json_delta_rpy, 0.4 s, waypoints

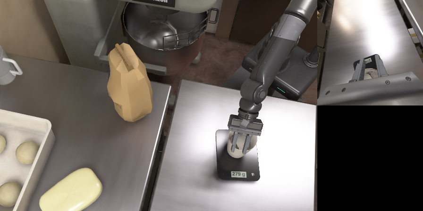R 668 186 151, 59 34 -73, 55 -83 6, 30. Camera 1166 272 1297, -33 -32 -89, -68 73 -1

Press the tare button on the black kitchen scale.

{"arm": {"position": {"x": -11.2, "y": 87.0, "z": -84.0}, "rotation": {"roll": -24.2, "pitch": 12.6, "yaw": 4.3}}}
